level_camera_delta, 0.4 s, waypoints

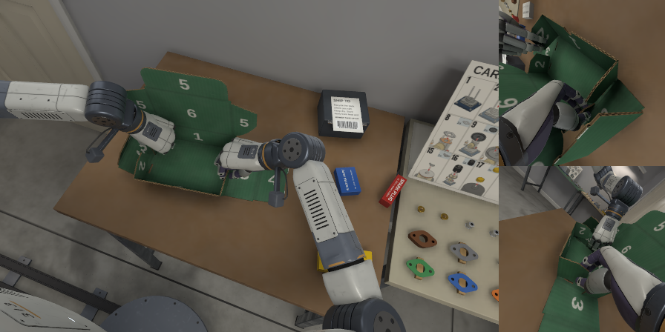R -39 665 351, -23 97 12, -93 -26 25, 0, tips 14 42 124, 25 54 125, 5 54 125, -10 43 56, -22 42 50. L -233 683 452, -24 85 47, -88 -40 27, 0, tips 19 -38 124, 23 -53 125, 5 -49 122, -10 -42 56, -22 -42 51. Camera 1513, 1 87 49, 100 -1 0

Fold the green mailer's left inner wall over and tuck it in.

R497512505493508503500t498524489i495484492m500488493r500499500l500500501 L504507519500510502500t499475489i498511496m500506497r500500500l500500500
